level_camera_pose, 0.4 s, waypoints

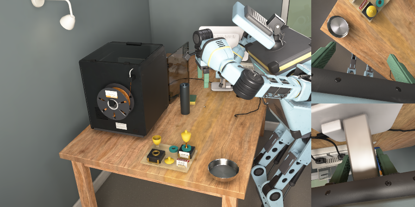R 440 996 2262, 12 57 81, -99 0 15, 54. L 183 634 1425, 0 100 0, -12 0 99, 110. Base. Camera 1082, -3 46 89, 100 7 0
R610749815512557581401500515054 L546659606500600500488500599110 B500500500

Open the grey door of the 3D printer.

R610749815513557581401500516064
